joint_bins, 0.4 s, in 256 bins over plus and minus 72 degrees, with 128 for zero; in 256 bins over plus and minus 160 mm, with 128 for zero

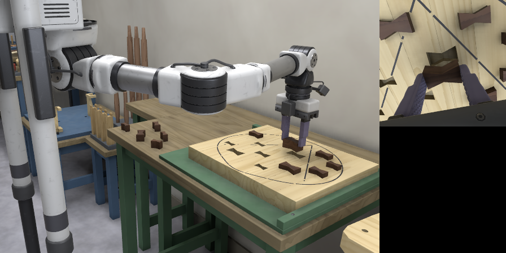R joints 71 87 -86 84 -93 94 13, 747 -281 102, 0 0 -100, 0 -100 0, 49. Torso joints 636. Base. Camera -82 -927 485, 56 76 -33, 81 -59 0

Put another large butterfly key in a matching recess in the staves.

128 128 128 127 128 127 127 91 128 128 128 128
